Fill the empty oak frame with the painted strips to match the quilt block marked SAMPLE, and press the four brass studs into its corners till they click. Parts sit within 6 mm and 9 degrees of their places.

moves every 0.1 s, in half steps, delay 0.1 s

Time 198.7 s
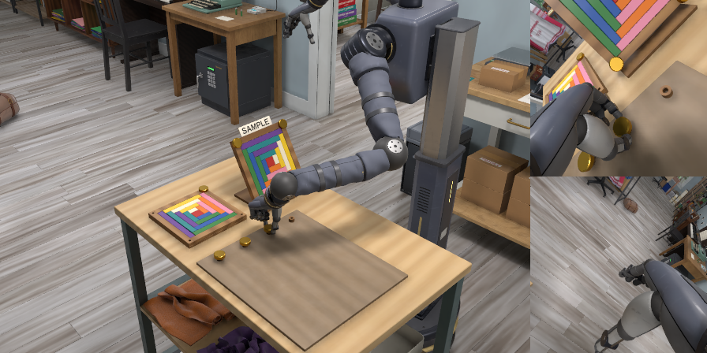C530 R531652744500600500424500566096t515488623i521606624m504606625r487607622l472604602e595605795 L501741584500600500550499414014t515473624i515432625m506456571r490459563l479461557e583684586

L482448504500492500500m500500497r500500497l500500498
L450458511502486500500m500500497l500500498
L422474524502478500500m500500497r500499497l500500498
L419488548500474500500
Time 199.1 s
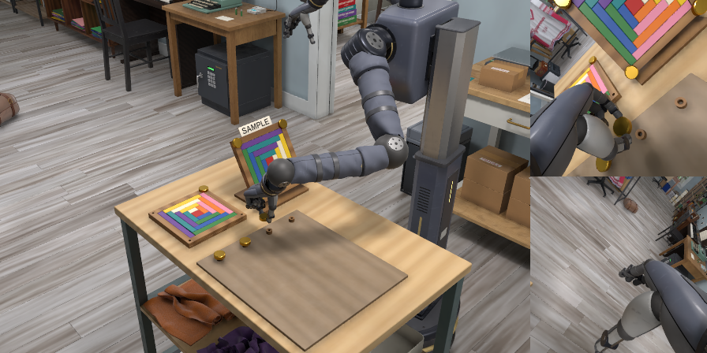C530 R531651744500600500424500565096t515488623i521606624m504606625r487607622l472604602e595605795 L496731585500600500556500417014t515473624i516432625m506456567r490460560l479460554e581682584

L433498569498474500500m500499497r500499498l500499498
L460512579500474502500
L482524578500476502500r500499498
L495536552500482500500
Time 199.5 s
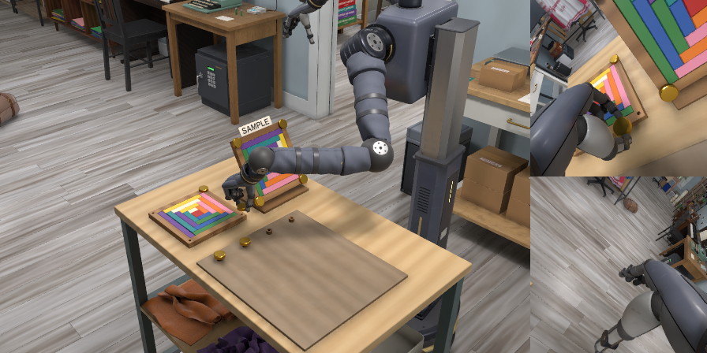C530 R530652744500600500424500566096t515488623i521606624m504606625r487607622l472604602e595605795 L481732601500600500573500431015t515473624i516432625m506455563r490458557l478459552e575688588

L498542522500490500500
L500530504
L500510500
hold
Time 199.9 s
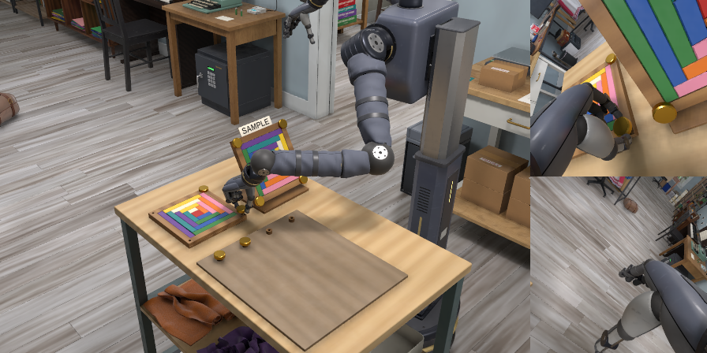C530 R530652744500600500424500565096t515488623i521606624m504606625r487607622l472604602e595605795 L480739606501600500577499436015t515473624i516432625m506455563r490458556l478459551e575690590

hold
L500498502
hold
L500502500
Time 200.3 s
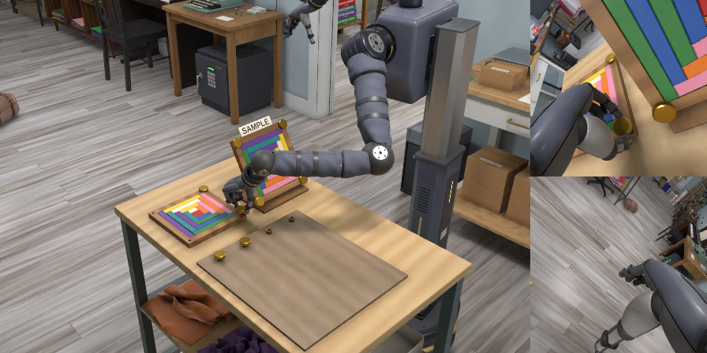C530 R531652744500600500424500565096t515488623i521606624m504606625r487607622l472604602e595605795 L480739606500600500577500436015t515473624i516432625m506455563r490458556l478459551e575690590

L500504498
L500506498
L500508500
L500508500
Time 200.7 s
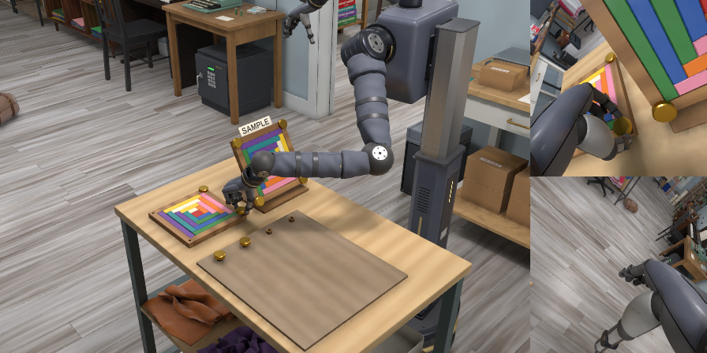C530 R531652744500600500424500565096t515488623i521606624m504606625r487607622l472604602e595605795 L480740605500600500577500436015t515473624i516432625m506455563r490458556l478459551e575691590

L502506500
L500506500
L500502500
hold
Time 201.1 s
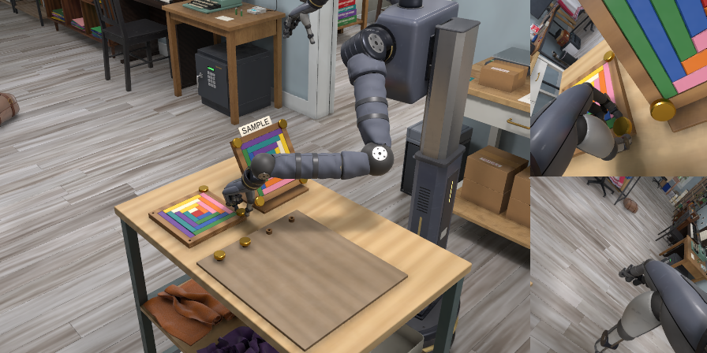C530 R531652744500600500424500566096t515488623i521606624m504606625r487607622l472604602e595605795 L480741605500600500577500436015t515473624i516432625m506455563r490458556l478459551e575691591

hold
Lt501490498i501509498l500499500
Lt500497499i500503499
L502498500t500501500i500499500l500501500
Lt500502500i500498500l500501500
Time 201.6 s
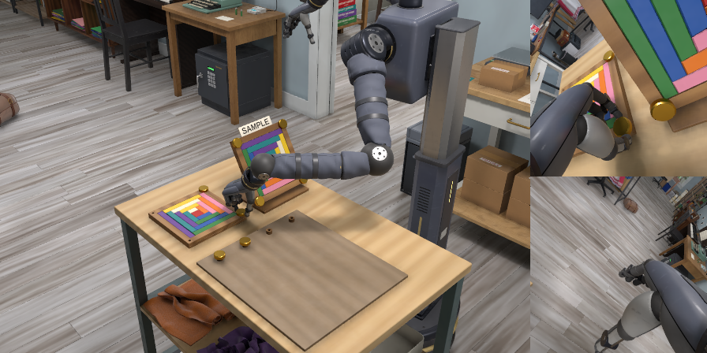C530 R531652744500600500424500566096t515488623i521606624m504606625r487607622l472604602e595605795 L480741605500600500577500436016t515474624i516431625m506455563r490458556l478458551e575691591

Lt500503500i500497500
L500496500t500504500i500496500
L500486500t500507500i500494500m500501505r500500503l500500503
L498474502t500506500m500501506r500501504l501501503
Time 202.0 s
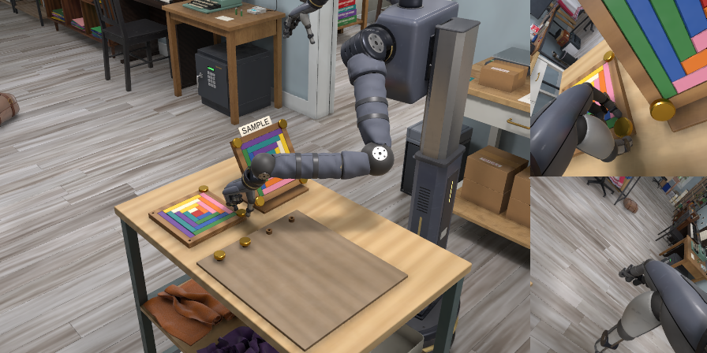C530 R531652744500600500424500566096t515488623i521606624m504606625r487607622l472604602e595605795 L480741605500600500577500436021t515477624i516428625m506455563r490458556l478459551e575691591

L488474510m500500506r500502507l501501506
L476482520t500502500m500500506
L473496525m500500505r500501504l500500504
L474508521500498500500
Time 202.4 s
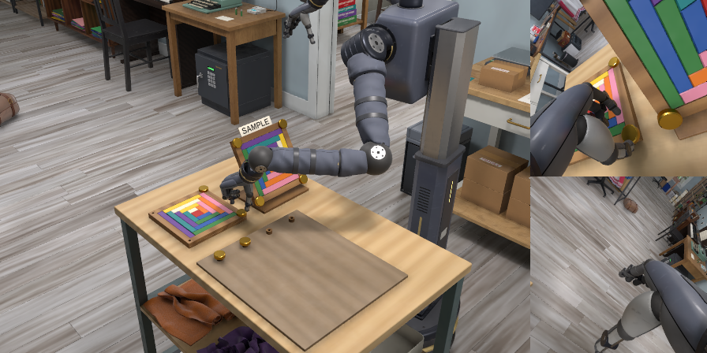C530 R531651744500600500424500566096t515488623i521606624m504606625r487607622l472604602e595605795 L477736608500600500577500436028t515483624i516423625m506456572r490460563l479461558e571690590

L484516512m500500502r500500502
L496518504
L502524500
L502530500
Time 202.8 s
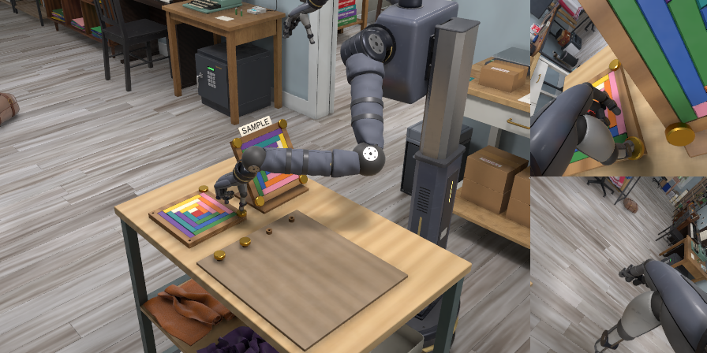C530 R531651744500600500424500565096t515488623i521606624m504606625r487607622l472604602e595605795 L474739611500600500577500437029t515484624i516423625m506456574r490460566l478460559e569691591

L502540500i499499501
L502546498t500499501
L502546496
L504546496
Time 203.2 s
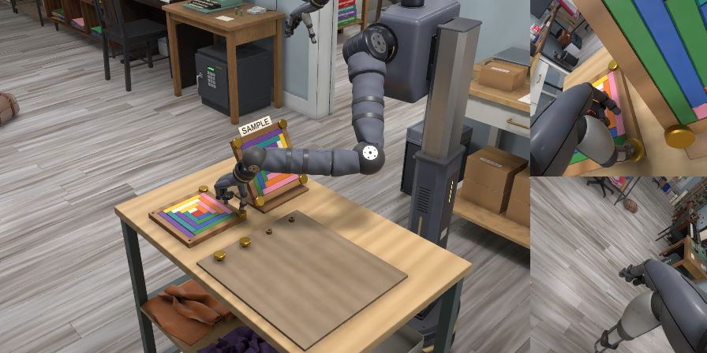C530 R532651745499600500424500566096t515488623i521606624m504606625r487607622l472604602e595605795 L474739611500600498577499437032t514486623i515422626m506456574r490460566l478460559e568691591

Lt501496502
Lt502495502
L506542492
L506528492t502494501
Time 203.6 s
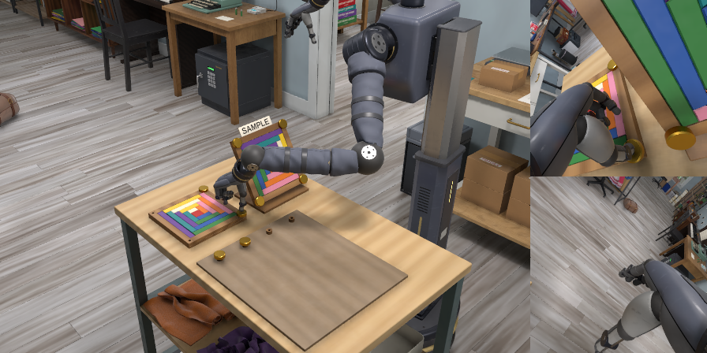C530 R532651745499600500424500565096t515488623i521606624m504606625r487607622l472604602e595605795 L473739612501600497577497437032t514487624i515422626m506456574r490460566l478460559e567691591

L506510492
L504496494t502496501
L500482496t502497500
L496462488504502504500t501499500
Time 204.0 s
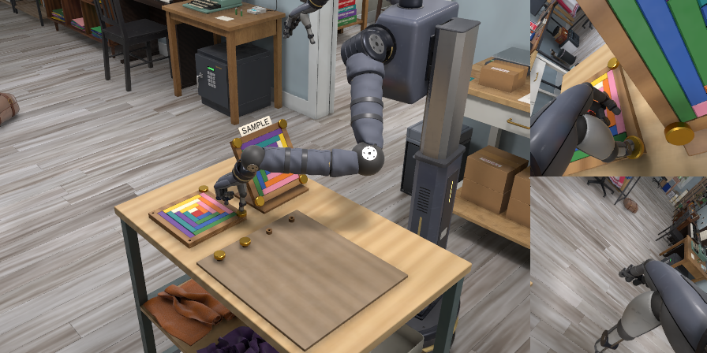C530 R530652744500600500424500565096t515488623i521606624m504606625r487607622l472604602e595605795 L474738610502600499577498437027t516481625i515422626m506456574r490460566l478460559e569691590

L489450470t499502499
L477464434500504502500t499503499
L470482405500506502500t499503499
L486490392500506500500
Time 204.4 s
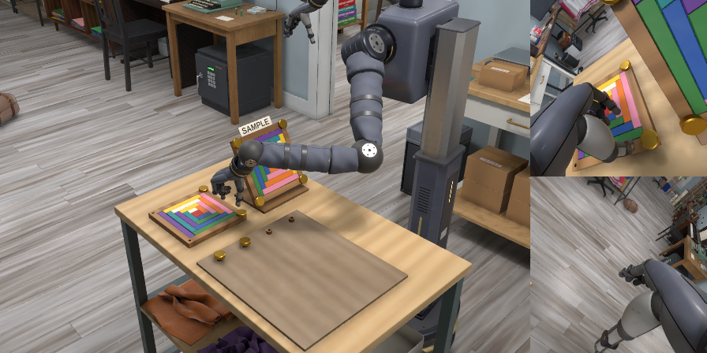C530 R531651744500600500424500566096t515488623i521606624m504606625r487607622l472604602e595605795 L470730600500600500576500435028t516482624i515422626m506456574r490460566l478460559e564686587

L514488392500506500500
L544484401500506500500
L564482417500506500500
L561486437
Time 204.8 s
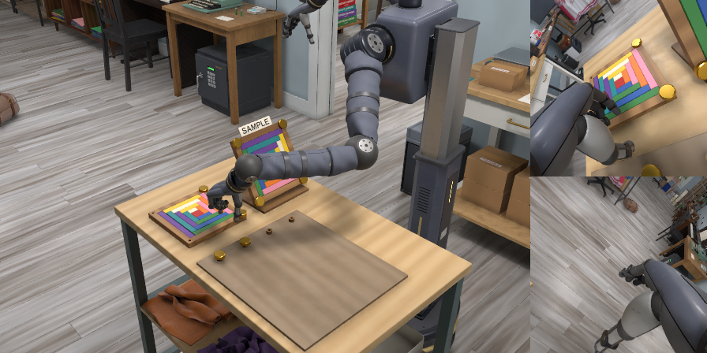C530 R530652744500600500424500565096t515488623i521606624m504606625r487607622l472604602e595605795 L473728580500600500573500432029t515484624i515422626m506456574r490460566l478460559e564682584

L545490457498502500500
L524496478
hold
hold
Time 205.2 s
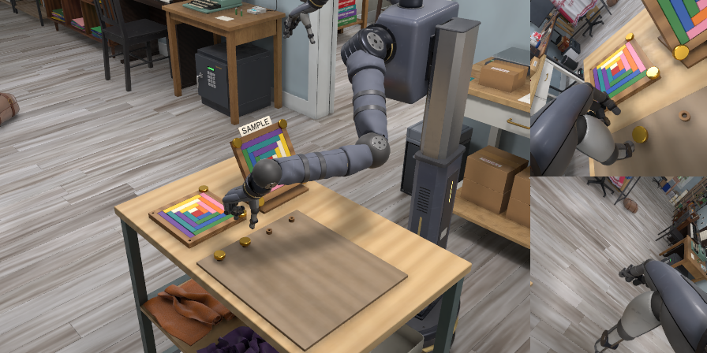C530 R531651744500600500424500566096t515488623i521606624m504606625r487607622l472604602e595605795 L484725569499600500572500430029t515484624i515422626m506456574r490460566l478460559e570680582

hold
L502498500
hold
R500504500 L500504500
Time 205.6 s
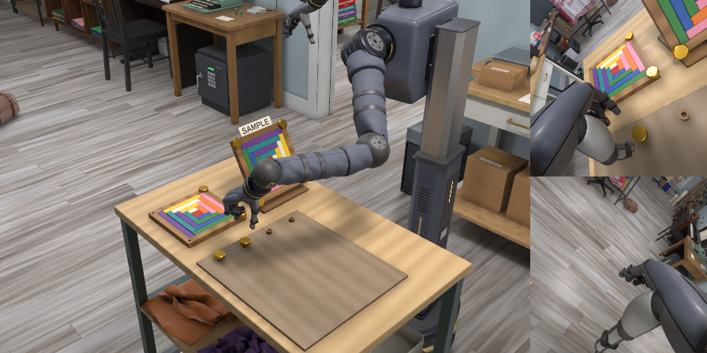C530 R531652744500600500424500566096t515488623i521606624m504606625r487607622l472604602e595605795 L484725569500600500572500430029t515484624i515422626m506456574r490460566l478460559e570680582

R500518500e500518500 L500518500e498514498
R500536500e500536500 L500536500e500532498
R500546500e500544500 L500546500e498542500
R500544500e500542500 L500546500e498542500
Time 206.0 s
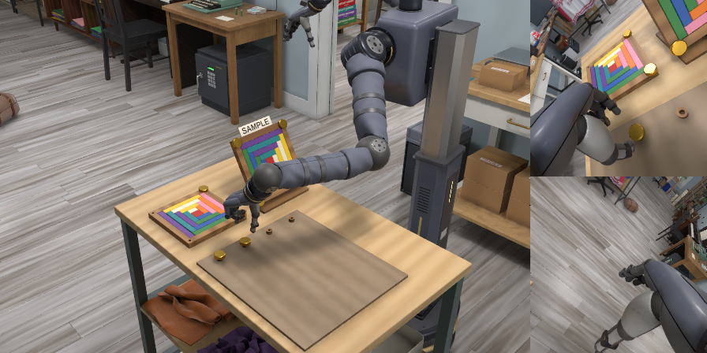C530 R531656744500600500424500566096t515488623i521606624m504606625r487607622l472604602e595609795 L484730569500600500572500430029t515484624i515422626m506456574r490460566l478460559e570683582

R500538500e500540500 L500538500e500540500
R502524500e502530498 L500524500e500530498
hold
hold
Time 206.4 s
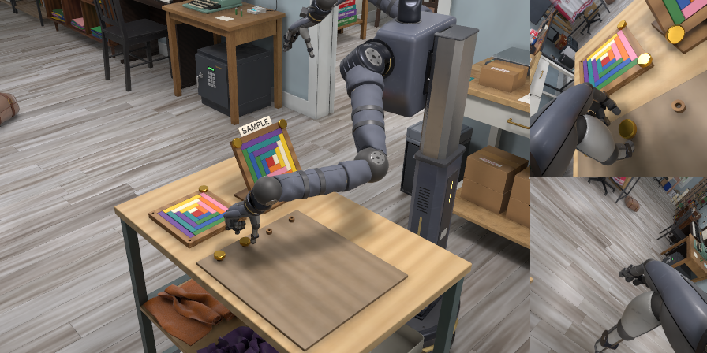C530 R531664744500600500424500565096t515488623i521606624m504606625r487607622l472604602e595617795 L484738569500600500572500430029t515484624i515422626m506456574r490460566l478460559e570692582

R500500502 L500498502
hold
hold
L500512500500502500500t500495500i500506499
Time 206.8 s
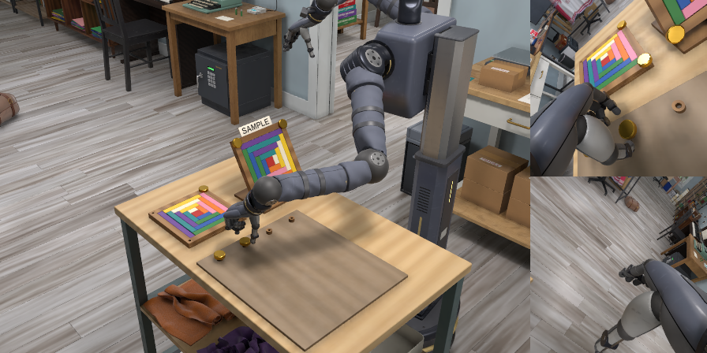C530 R531664744500600500424500565096t515488623i521606624m504606625r487607622l472604602e595618795 L483738570500600500572500430029t515484624i515422626m506456574r490460566l478460559e570692582

L500522500
L500520500t500495500i500506500
L502514500t500496500i500504500
R500500500 Lt500497500i500504500
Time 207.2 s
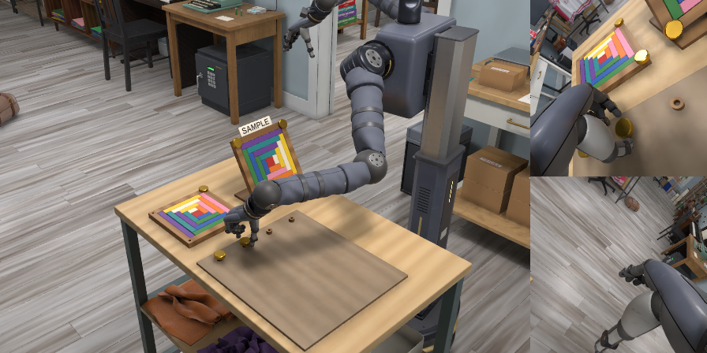C530 R531664744500600500424500565096t515488623i521606624m504606625r487607622l472604602e595618795 L483741570500600500571500430022t515479624i515427625m506456574r490460566l478460559e569693582

Lt500497500i500504500
Lt500499500i500502500
Lt500494499i501507499m500500498r500500499l501500499
Lt501488497i502512497m500500497r500500497l501500497
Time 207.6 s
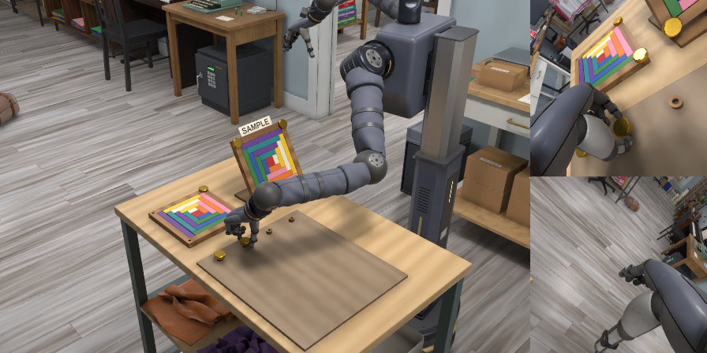C530 R530664744500600500424500566096t515488623i521606624m504606625r487607622l472604602e595618795 L484742570500600500571500430018t515476624i515431625m506456574r490460566l478460559e569693583

L500498500t501486497i502513497m500500497
L500488500t501486497i501513497m500500497r500500497l500500498
L498472502m500500497r500500497l500500498
L490454506502496500500t501487497m500500497l500500498
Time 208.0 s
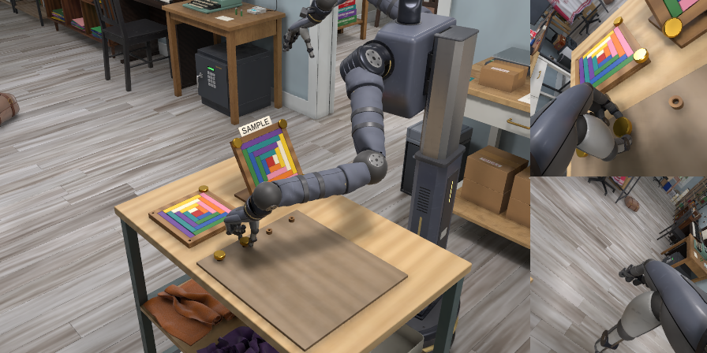C530 R530664744500600500424500566096t515488623i521606624m504606625r487607622l472604602e595618795 L483740569500600500571500430014t515474624i515433625m506456570r491460562l479460556e570692582

L476444514502488498500t501489498i502511497m500500497r499500497l500499498
L443458533500480498500t500492499i501508498m500500497l500499498
L413478552500472500500t500495499i500506499m500500497r500499498l500499498
L397492560500468500500t500496499i500504499m500499498
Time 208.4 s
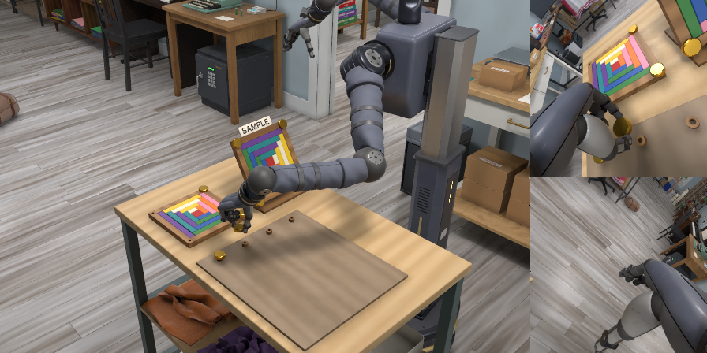C530 R531664744500600500424500565096t515488623i521606624m504606625r487607622l472604602e595618795 L477731573501600500577500436015t515475624i516433625m506456566r490460559l478459554e566690581

L395498560500466500500t501497499i501503499m500499500r500498500
L397498558498464500500i501502499m500500502r500499501l500500501
L399498558498466502500i500503499m500501503r500500502l500501502
L397498560500466502500t500492499i500507499e424482516
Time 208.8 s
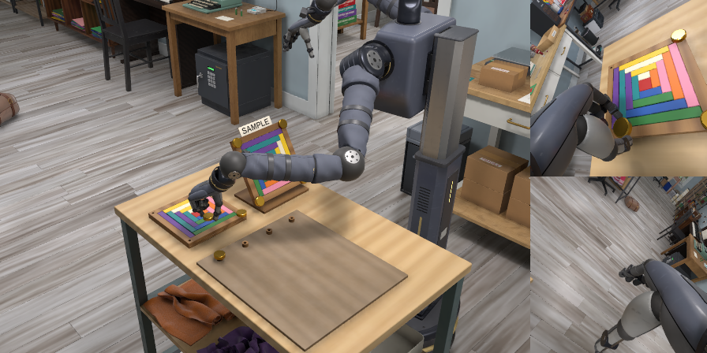C530 R530664744500600500424500566096t515488623i521606624m504606625r487607622l472604602e595618795 L455730586501600500590499457017t515475624i516432625m506456566r490458559l478459553e552690583

L397500560500466500500t501488497i502512497m500500499r499500500l501500500
L395502562500466500500t501487497i502514497m500499498r499499498l500499498
L397502560500466502500t501487497m500500497
L409506552498470502500t501488497m500499498r500499498l500499498
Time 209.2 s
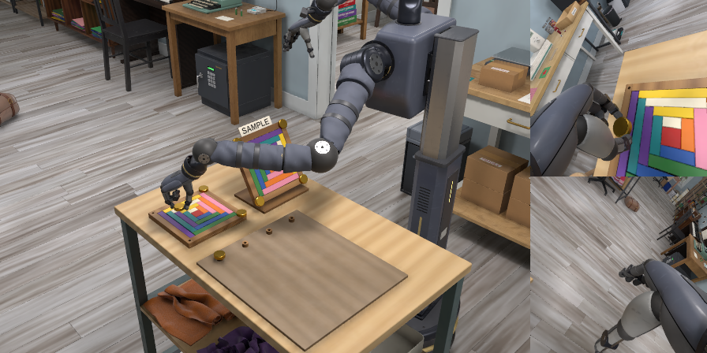C530 R530664744500600500424500566096t515488623i521606624m504606625r487607622l472604602e595618795 L432730599502600501598499481015t516474624i516433625m506456566r490459559l478459553e534685588

L421512544498474502500t501489498i501511497m500499498r500499498
L439522533500476502500t501493499i501507498e443494551
L464540521500482502500t500495499i500506499e467510541
L484544510500488500500t500496499i500504499m500501502r500500501l501501501
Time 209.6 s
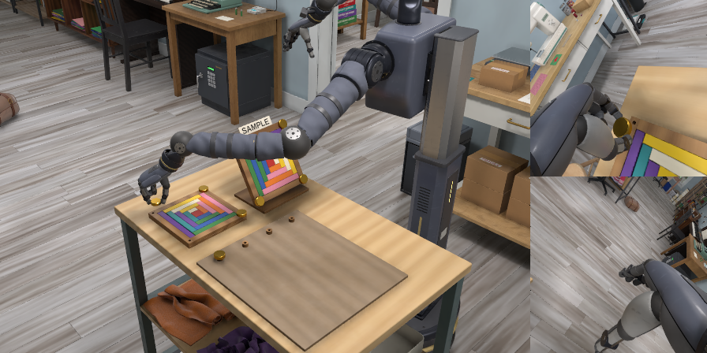C530 R530664744500600500424500566096t515488623i521606624m504606625r487607622l472604602e595617795 L414733609501600500600499502016t515475624i515433625m506455563r490457557l478458551e518681599

L496526504t500497499i500503499m500501503r500501502l501501502
L500506502m500501504r500501503l501501503
L502500502t500496499i501504499m500500504r500501503l500501503
Lt500492498i501509498m500500502
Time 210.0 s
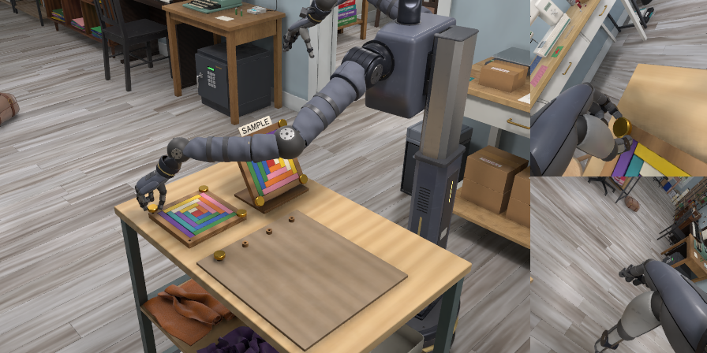C530 R530664744500600500424500565096t515488623i521606624m504606625r487607622l472604602e595618795 L412739610501600501600499507016t515475624i515432625m506456566r490458559l479459553e515683603

L500500500500500502500t501487497i502514497m500500499r500500499l500500499
L498504498t501486497i502515497m500500497r500499497l501499498
L498506498498500502500t501486497m500500497l501499498
L498506500t501487497i502513497m500499498r500499498l500499498
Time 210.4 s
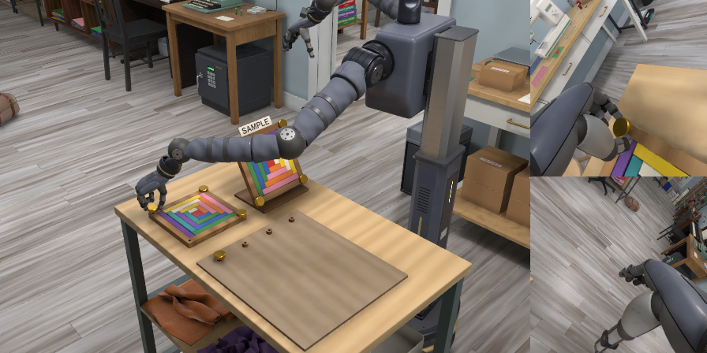C530 R530664744500600500424500565096t515488623i521606624m504606625r487607622l472604602e595618795 L412739610500600500600500507015t515475624i515433625m506456566r490458559l478460554e516683603

L500508502500500500500t501490498i502509497m500499498r500499498
L502506500t501493499i501507498
L502504498t501495499i501505499
Lm500500501r500501501l501500501
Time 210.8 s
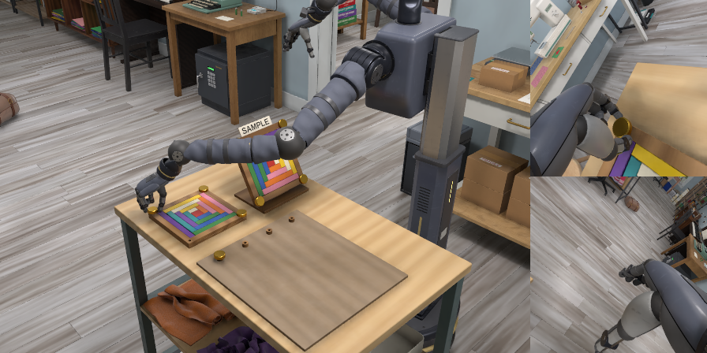C530 R530664744500600500424500566096t515488623i521606624m504606625r487607622l472604602e595618795 L412741610500600500600500507016t515475624i515433625m506455564r490457557l478459552e515684604

L500502500m500500502r500501502
L500502500t500495499i500505499m500501503l501501502
Lr500500502
Lt500498500i500503500m500500501r500500501
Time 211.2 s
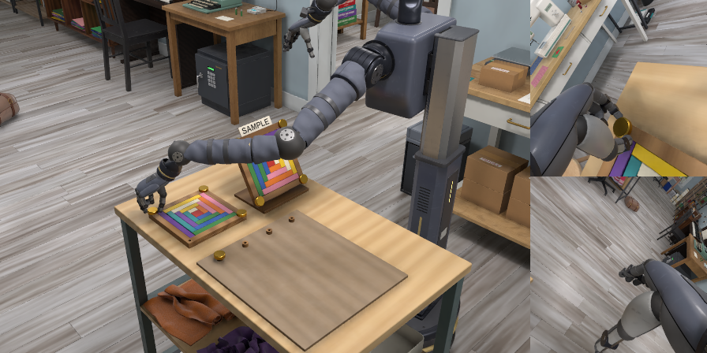C530 R531664744500600500424500566096t515488623i521606624m504606625r487607622l472604602e595618795 L412741610500600500600500507016t515475624i515432626m506456566r490458559l479459553e515684604

L500500500t500499500i501500500m500499499r500500499l500499499
Lt500502500i501499500
Lt500503500i500498500
Lt500504500i500497500m500500499
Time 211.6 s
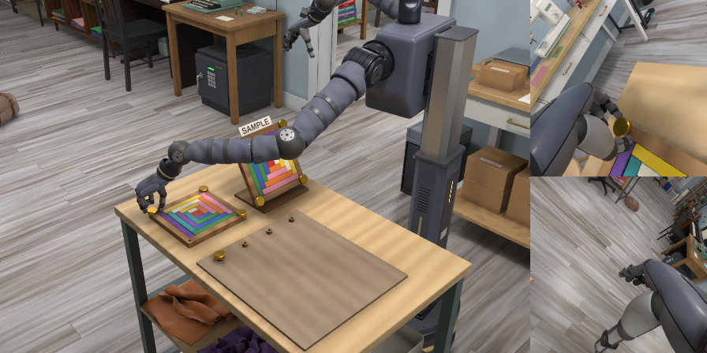C530 R530664744500600500424500566096t515488623i521606624m504606625r487607622l472604602e595618795 L412741610500600500600500507017t515476624i516431626m506455565r490458558l478459553e515684604

Lt500508500i500493500m500501501r500500501l500501501
L502492500t500509500i500493500m500501505r500501504
L502478500t500508500m500501507r500501504l501502503
L492470498t500502500m500500506r500501505l501502503
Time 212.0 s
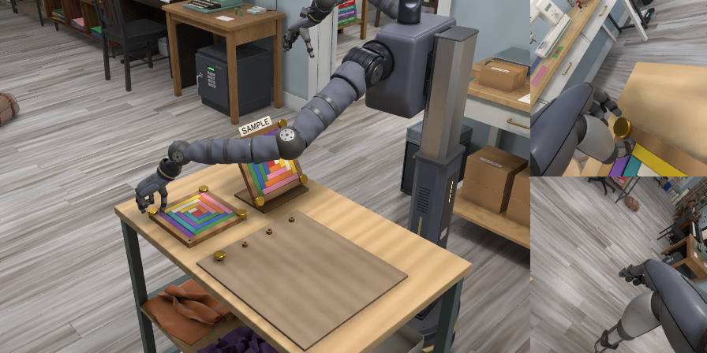C530 R530664744500600500424500566096t515488623i521606624m504606625r487607622l472604602e595618795 L412741610500600500600500507027t515483624i516424626m507456567r490459560l478459553e516684603

L478474498t500499500m500500504r500501504l501502503
L468488499t500498500r500500502l500500502
L466502501r500500502l500500502
L472512501
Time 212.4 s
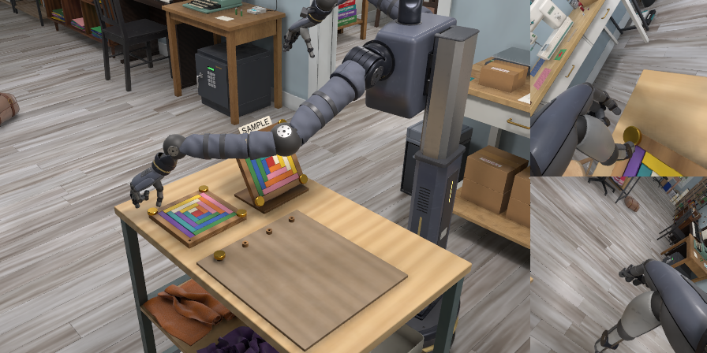C530 R531664744500600500424500566096t515488623i521606624m504606625r487607622l472604602e595618795 L407736610500600500600500507030t515484624i515422626m507457574r490460565l479461557e510682609

L486516500l500500502
L500520498
L502524496
L502534498
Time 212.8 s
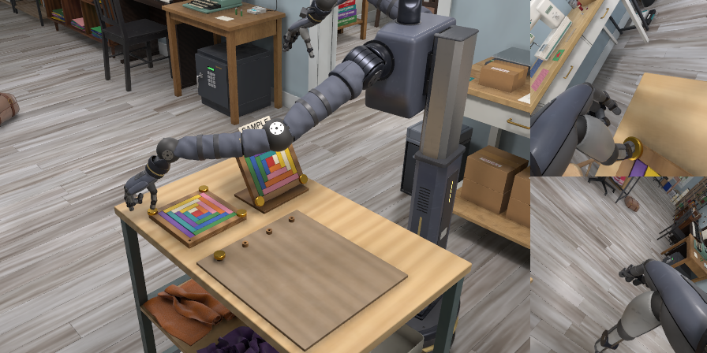C530 R530664744500600500424500566096t515488623i521606624m504606625r487607622l472604602e595618795 L404738610500600500600500507029t516484624i515422626m507457574r490460566l479461559e508682612

L502544500
L500548500t498500501
hold
hold
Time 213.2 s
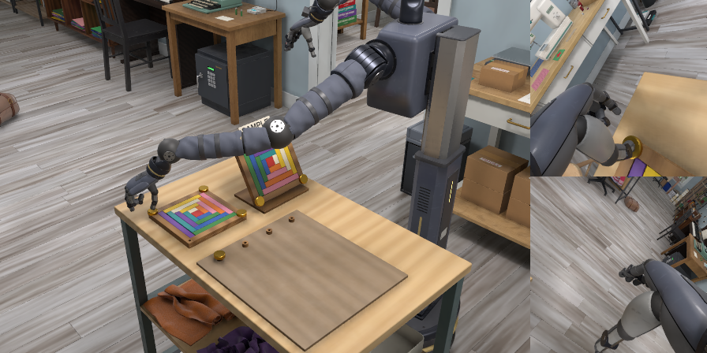C530 R532664745499600500424500566096t515488623i521606624m504606625r487607622l472604602e595618795 L404739610499600501600501508029t515484624i515422626m507457574r490460566l479461560e506682615

L500528498
L500512498
L498496498
L502482496
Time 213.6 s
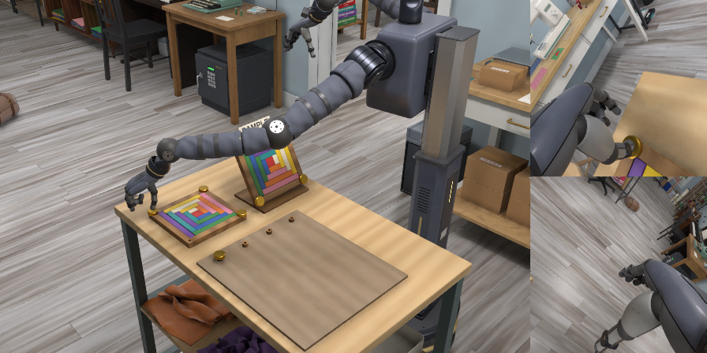C530 R531664744500600500424500565096t515488623i521606624m504606625r487607622l472604602e595618795 L404739610501600500600499507028t515483624i515422626m507457574r490460566l479461560e507682614

L514460488
L528448477
L543464465e543496441
L555486453t501500500e555518449
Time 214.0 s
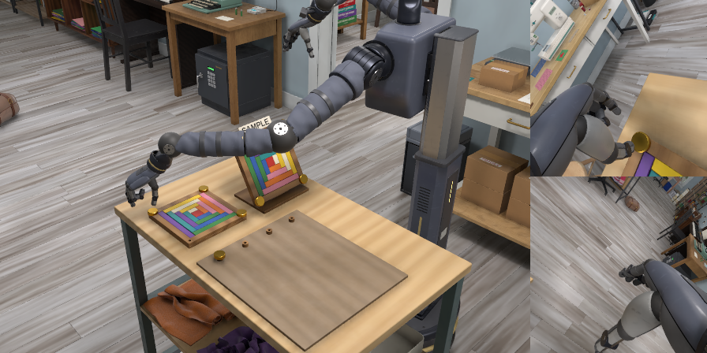C530 R530664744500600500424500565096t515488623i521606624m504606625r487607622l472604602e595618795 L407732607500600500600500508029t514484625i515422626m507457574r490460566l479461560e511680606

L565498443e565526451
L577500432e575522446
L584500426e579522450
L590498420
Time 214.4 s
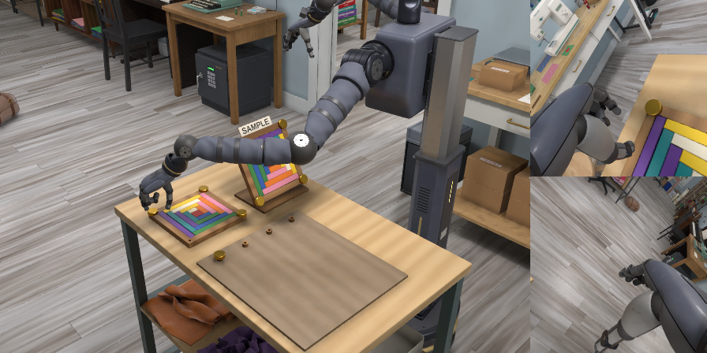C530 R530664744500600500424500565096t515488623i521606624m504606625r487607622l472604602e595618795 L423730593499600500600501507029t515484625i515422626m507457574r490460566l479461560e530686591

L590500418
L588504420
L588504422
L588502422
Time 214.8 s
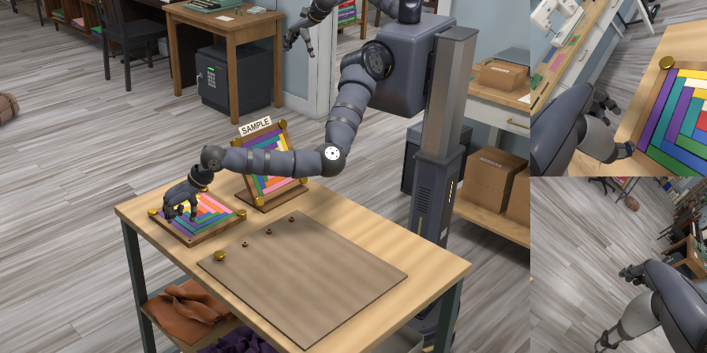C530 R530664744500600500424500565096t515488623i521606624m504606625r487607622l472604602e595618795 L443730575499600500600501507029t515484625i515422626m507457574r490460566l479461560e548691585

L588504422
L584510424
L573520436
L547536459
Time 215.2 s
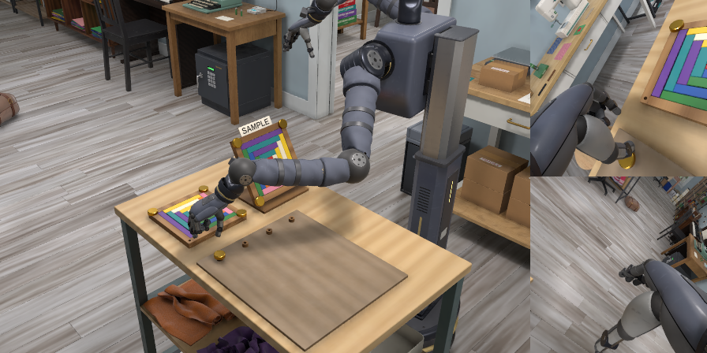C530 R531664744500600500424500565096t515488623i521606624m504606625r487607622l472604602e595618795 L460731561499600500600501507029t515484625i515422626m507457574r490460566l479461560e559693584

L522542482
L506528496
hold
hold
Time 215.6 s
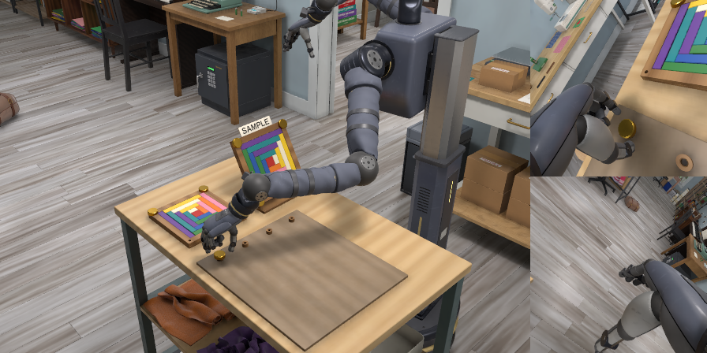C530 R530664744500600500424500566096t515488623i521606624m504606625r487607622l472604602e595617795 L466738555500600500600500507029t515484625i515422626m507457574r490460566l479461560e564695584

L500498500
hold
L500500498t500498500i500503500
L502508498t500494500i500506500
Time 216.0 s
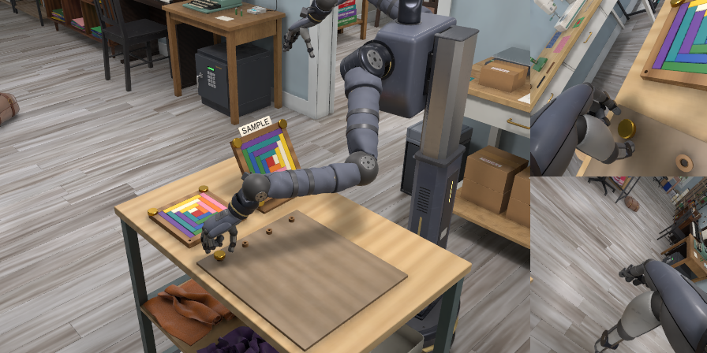C530 R531664744500600500424500565096t515488623i521606624m504606625r487607622l472604602e595617795 L466738555500600500600500507029t515484625i515423626m507457574r490460566l479461560e564695584

L502516500i500506500
L500518500t500495500i500507500
L500514500t500495500
Lt500495499i500506499r500500499
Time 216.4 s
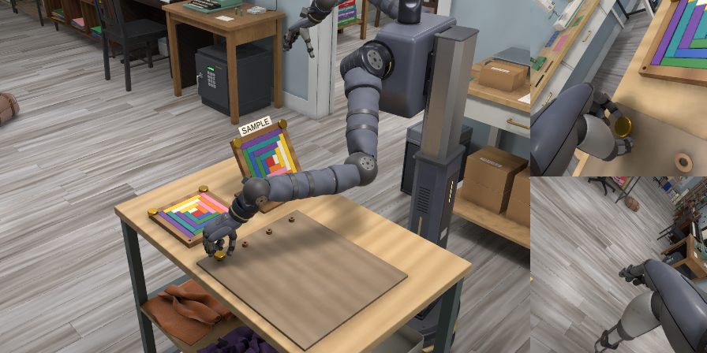C530 R530664744500600500424500565096t515488623i521606624m504606625r487607622l472604602e595617795 L466741555500600500600500507018t515477625i516431626m507457574r490460566l479461560e563696585

Lt499497499i499501499r499500500
hold
Li500501500
Lt500498500i500504500
Lt501493499i501509498m500500499r500500498l500499499
L500490500t501487497i502514496m500500497r501500497l501500497
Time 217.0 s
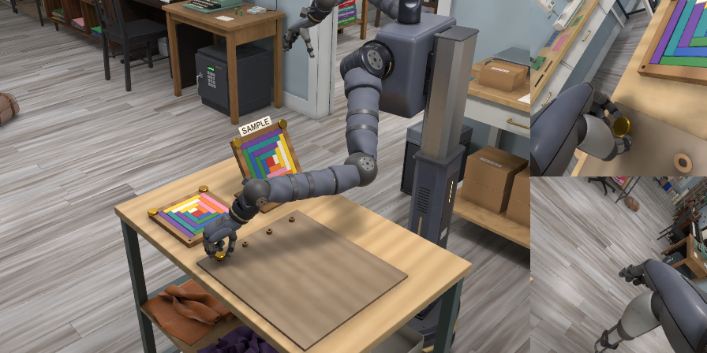C530 R530664744500600500424500565096t515488623i521606624m504606625r487607622l472604602e595617795 L467742555500600500600500507016t515475624i515431626m507457574r490460566l479461560e564696585

L500478500t501490497i502511497m500500497l501499497
L494458504t501493498i501507498m500500497r500500497
L486442512m500500497r500500497l501500498
L461450535t501489498i501509498m500500497r500500497l500500498
